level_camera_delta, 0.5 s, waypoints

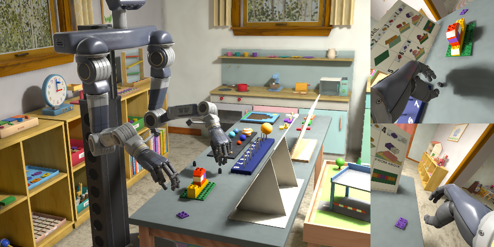R -66 573 1309, 36 92 -15, 58 -35 -74, 43, tips 15 18 124, 24 75 125, 6 76 125, -10 40 66, -22 39 59. L 128 651 1736, 7 100 -4, -39 7 92, 28, tips 15 -26 125, 23 -68 126, 6 -68 125, -10 -40 66, -22 -40 59. Base. Camera 1444, -1 27 96, 100 3 0

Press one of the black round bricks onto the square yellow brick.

R500500500500500500499t500500500i500500500m500500500r500500499l500500500 L502526494500501500498t500498500i500503500m500502500r500500500l500500500 B500500500
